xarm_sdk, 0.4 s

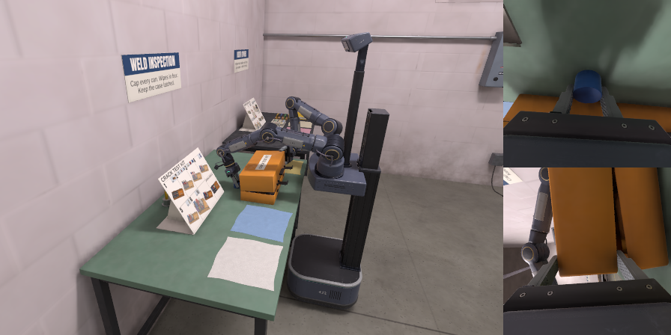R 359 -69 125, 35 93 -3, -10 0 -100, 95. L 577 173 23, -42 3 -91, -2 -100 -3, 43. Base. Camera 148 1643 804, 21 -89 -40, -97 -24 2
right.set_servo_cartesian([358.9, -69.3, 124.7, -91.9, 5.2, -20.9])
right.set_gripper_position(733)
left.set_servo_cartesian([577.4, 173.3, 23.4, -178.4, 25.1, -0.2])
left.set_gripper_position(333)
base.move(0.0, 0.0, 0.0)

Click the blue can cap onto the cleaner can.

right.set_servo_cartesian([361.0, -70.1, 124.1, -92.2, 5.6, -21.1])
right.set_gripper_position(710)
left.set_servo_cartesian([579.7, 172.6, 40.4, -178.5, 24.5, -0.2])
left.set_gripper_position(325)
